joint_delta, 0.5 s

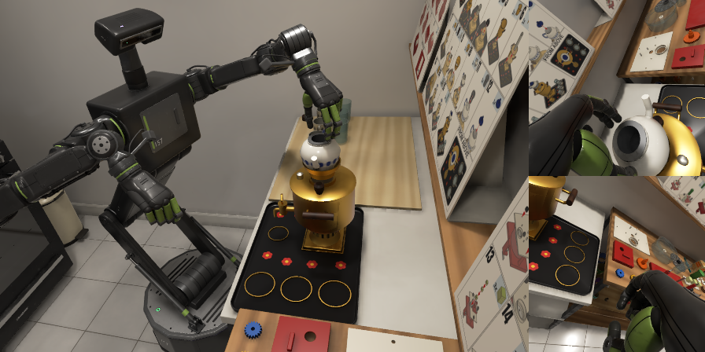R joints 100 81 -77 133 -102 83 -128, 392 -301 256, 0 0 -100, 100 0 0, 8, tips 17 31 106, 18 64 108, 7 43 74, -10 41 66, -22 39 60. L joints 107 17 -76 61 82 -80 20, 621 51 369, -1 1 -100, -91 42 1, 63, tips 15 -7 125, 24 -86 126, 6 -85 125, -10 -40 66, -21 -39 60. Torso joints 375. Base. Camera 1024 -708 827, -51 65 -56, 83 55 -12

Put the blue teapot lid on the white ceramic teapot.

R499501499500500498499501t499500501i500500500m500500500r500500500l500500500 L493695485712473468625469t500484500i500516500m500516500r500500500l500500500 B500500500
